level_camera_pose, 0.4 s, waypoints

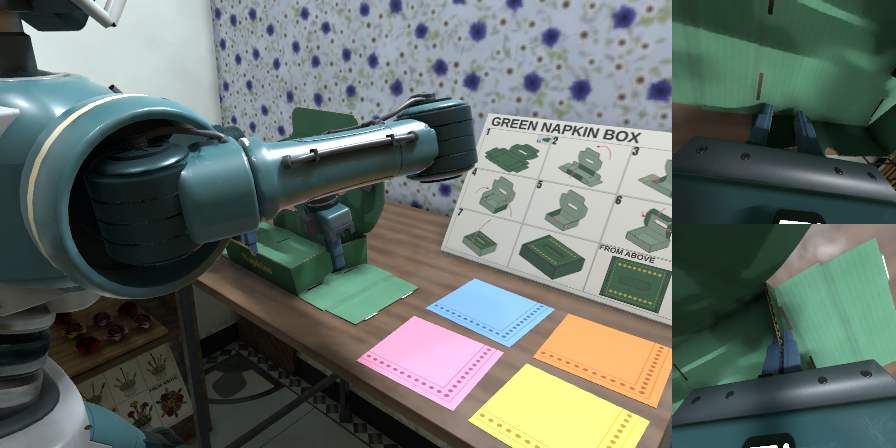R -3 394 814, 19 97 12, 50 0 -87, 2. L -180 392 858, 13 99 -11, 70 -17 -70, 30. Base. Camera 421, 0 37 93, 100 1 0
R499599454519597512550500413002 L455598465513599489570483430030 B500500500

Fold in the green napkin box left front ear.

R499600453518598510550500413000 L455598468513599488570483430030
